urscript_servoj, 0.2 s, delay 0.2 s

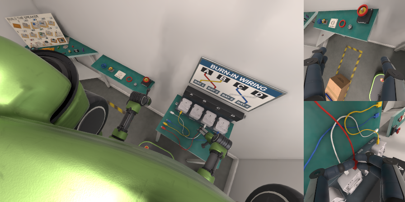R joints 13 -17 98 0 -69 -80, 411 -205 88, 40 56 -72, 17 73 66, 1, tips 0 -8 125, 12 9 130, -12 12 131. L joints 4 -22 117 11 -71 81, 416 291 181, 38 51 -77, 19 -86 -48, 126, tips 0 75 145, 12 -74 147, -12 -74 147. Torso joints 814. Base. Camera 85 28 998, 38 20 -90, 46 -89 0
servoj([0.2242, -0.2971, 1.7130, 0.0034, -1.2101, -1.3929]) # right
rq_move(253) # right
set_thumb([0.000, -0.008, 0.125]) # right
set_index([0.012, 0.009, 0.130]) # right
set_middle([-0.012, 0.012, 0.131]) # right
servoj([0.0653, -0.3852, 2.0460, 0.1953, -1.2476, 1.4159]) # left
rq_move(0) # left
set_thumb([0.000, 0.075, 0.145]) # left
set_index([0.012, -0.074, 0.147]) # left
set_middle([-0.012, -0.074, 0.147]) # left
set_torso([0.814])
set_base([0.000, 0.000, 0.0000])

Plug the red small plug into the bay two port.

servoj([0.1269, -0.0812, 1.4281, 0.1595, -1.2867, -1.6351]) # right
rq_move(255) # right
set_thumb([0.000, 0.002, 0.119]) # right
set_index([0.012, -0.001, 0.124]) # right
set_middle([-0.012, 0.000, 0.124]) # right
